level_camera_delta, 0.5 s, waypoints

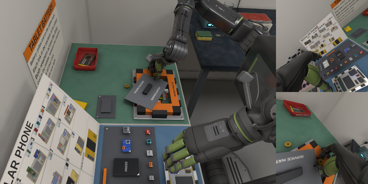R 125 667 751, 1 100 -1, -35 1 94, 25, tips 15 27 124, 24 67 126, 7 67 126, -10 40 66, -21 39 60. L 157 462 244, 0 100 0, 100 0 3, 96, tips 15 12 123, 21 -106 124, 4 -106 125, -13 -107 122, -28 -104 102. Base. Camera 710, 5 73 69, 100 -7 0

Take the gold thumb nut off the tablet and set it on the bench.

R501499499501557500499t500500500i500500500m500500500r500500500l500500500 L501500500500500500500 B500500500
